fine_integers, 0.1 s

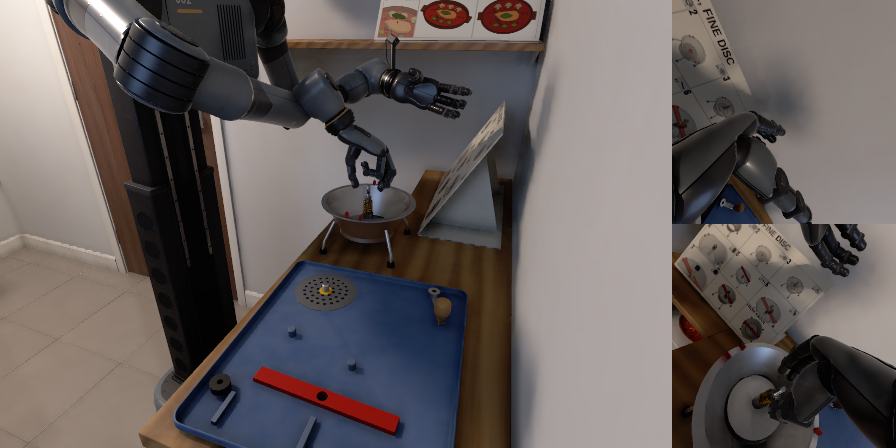R 441 101 152, 0 1 -100, 91 41 0, 39, tips 16 19 123, 26 75 125, 6 75 125, -13 40 67. L 552 179 354, 58 -79 17, -77 -48 42, 96, tips 17 13 122, 29 -106 123, 6 -107 125, -18 -107 121. Base. Camera 810 -637 467, -47 76 -45, 85 52 -1
44135,10072,15163,-17100,-26291,-41,3941,1633,1896,12323,2607,7471,12455,560,7503,12478,-1310,4015,6653,55232,17936,35409,15153,-3864,14399,9600,1683,1263,12196,2906,-10595,12350,560,-10687,12460,-1800,-10704,12098,0,0,0

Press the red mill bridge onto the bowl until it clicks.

44130,10069,16394,-17104,-26293,-1,3941,1645,1896,12325,2603,7477,12452,560,7509,12474,-1314,4014,6648,55236,17932,35399,15155,-3862,14398,9600,1683,1262,12196,2906,-10595,12350,560,-10687,12460,-1799,-10704,12098,0,-3,0
